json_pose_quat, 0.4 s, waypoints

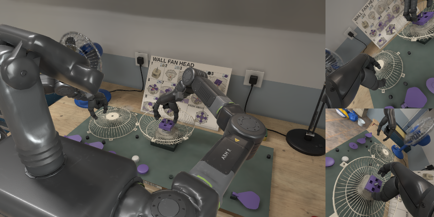R 541 4 143, -1 0 -100, 1 100 0, 60, tips 15 9 125, 24 84 126, 6 84 125, -10 42 57, -22 41 52. L 458 277 142, 3 -1 -100, -98 18 -4, 20, tips 15 -24 124, 15 -75 126, 6 -44 74, -10 -40 66, -21 -39 60. Base. Camera -187 -304 714, 76 34 -55, 40 -92 -1
{"right": {"position": [0.541, 0.004, 0.143], "rotation": [0.003, -0.005, -1.000, 0.002], "gripper": 0.060, "thumb": [0.015, 0.009, 0.125], "index": [0.024, 0.084, 0.126], "middle": [0.006, 0.084, 0.125], "ring": [-0.010, 0.042, 0.057], "little": [-0.022, 0.041, 0.052]}, "left": {"position": [0.458, 0.277, 0.142], "rotation": [0.010, -0.638, 0.770, -0.015], "gripper": 0.020, "thumb": [0.015, -0.024, 0.124], "index": [0.015, -0.075, 0.126], "middle": [0.006, -0.044, 0.074], "ring": [-0.010, -0.040, 0.066], "little": [-0.021, -0.039, 0.060]}, "base": [0.000, 0.000, 0.000]}

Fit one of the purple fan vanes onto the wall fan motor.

{"right": {"position": [0.513, -0.031, 0.173], "rotation": [0.001, 0.097, -0.995, 0.001], "gripper": 0.031, "thumb": [0.015, 0.025, 0.125], "index": [0.024, 0.068, 0.126], "middle": [0.006, 0.066, 0.125], "ring": [-0.010, 0.040, 0.066], "little": [-0.021, 0.039, 0.059]}, "left": {"position": [0.403, 0.352, 0.122], "rotation": [0.014, -0.678, 0.735, -0.017], "gripper": 0.012, "thumb": [0.015, -0.028, 0.124], "index": [0.015, -0.066, 0.125], "middle": [0.006, -0.044, 0.075], "ring": [-0.010, -0.040, 0.065], "little": [-0.021, -0.039, 0.059]}}
